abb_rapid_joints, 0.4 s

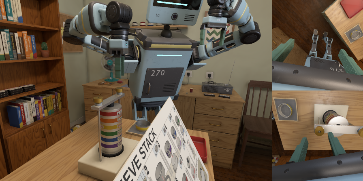R joints 152 61 -115 101 -70 97 150, 459 -371 328, 0 1 -100, 92 -40 -1, 49. L joints 137 32 -66 109 126 -115 90, 339 136 456, 0 0 -100, 0 -100 0, 110. Torso joints 445. Base. Camera 1064 -498 421, -92 29 -25, 30 95 2
T_ROB_R: MoveAbsJ [152.3,61.4,-115.5,101.1,-69.6,96.8,150.3], vmax, fine, tool0;
T_ROB_R: g_MoveTo 49.4;
T_ROB_L: MoveAbsJ [137.2,32.3,-66.1,109.2,125.7,-115.0,89.8], vmax, fine, tool0;
T_ROB_L: g_MoveTo 110.0;
Set_torso [445.1];
Set_base [0.0,0.0,0.0];

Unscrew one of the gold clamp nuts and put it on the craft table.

T_ROB_R: MoveAbsJ [149.0,62.5,-116.5,102.9,-72.6,93.4,150.6], vmax, fine, tool0;
